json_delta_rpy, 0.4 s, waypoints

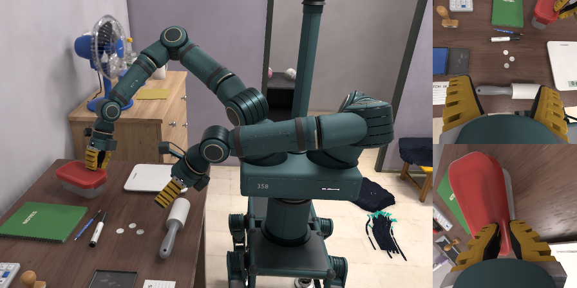R 136 -681 86, 41 -20 -89, -80 38 -46, 9. L 379 -382 177, -11 -63 -77, -99 17 0, 80. Camera 1094 -214 691, -88 -5 -46, -6 100 1

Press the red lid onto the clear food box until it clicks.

{"right": {"position": {"x": -11.9, "y": -14.8, "z": -0.8}, "rotation": {"roll": -0.8, "pitch": -0.2, "yaw": -18.4}, "grip": 0.04}, "left": {"position": {"x": 0.1, "y": 0.0, "z": 0.0}}}
